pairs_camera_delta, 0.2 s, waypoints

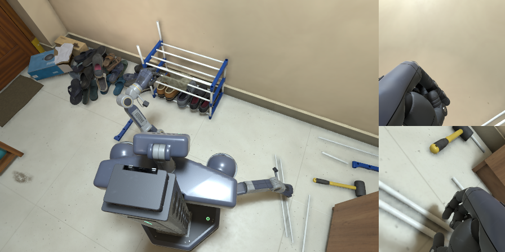R 620 430 1469, 4 47 88, 100 3 -7, 13, tips 18 27 106, 18 67 107, 6 43 74, -10 40 66, -21 39 60. L -166 -277 1190, 53 -34 77, -29 79 55, 0, tips 21 -44 81, 17 -48 124, 6 -44 74, -10 -40 66, -23 -38 60. Base. Camera 1586, -5 -48 -88

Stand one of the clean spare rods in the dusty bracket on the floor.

R: position x=+1 y=+3 z=-1 rotation rx=-0.3 ry=+0.1 rz=-0.6 grip=+1 thumb thumb_x=+0 thumb_y=+0 thumb_z=+0 index index_x=+0 index_y=+0 index_z=+0 middle middle_x=+0 middle_y=+0 middle_z=+0 little little_x=+0 little_y=+0 little_z=+0 | L: position x=+0 y=+0 z=+0 thumb thumb_x=+0 thumb_y=+0 thumb_z=+0 index index_x=+0 index_y=+1 index_z=+0 middle middle_x=+0 middle_y=+0 middle_z=+0 ring ring_x=+0 ring_y=+0 ring_z=+0 little little_x=+0 little_y=+0 little_z=+1 | base forward=+0 left=+0 turn_left=+0.0
